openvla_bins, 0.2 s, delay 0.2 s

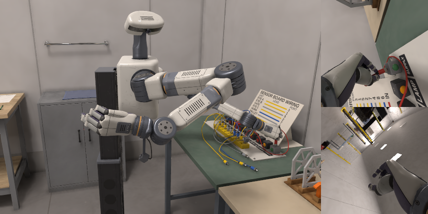R -209 24 815, -80 -40 45, -55 16 -82, 12, tips 15 28 125, 15 66 125, 6 44 74, -10 40 66, -22 39 59. L 652 177 1556, 58 37 73, -71 -20 67, 0, tips 15 -35 125, 16 -57 127, 6 -44 74, -10 -40 66, -21 -39 60. Base. Camera 710, 0 -96 -29

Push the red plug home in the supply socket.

128 128 128 128 128 128 33 128 128 128 128 128 128 128 128 128 128 128 128 128 128 128 128 132 128 128 128 128 1 129 119 125 129 138 125 128 128 126 128 128 126 128 128 126 128 128 128
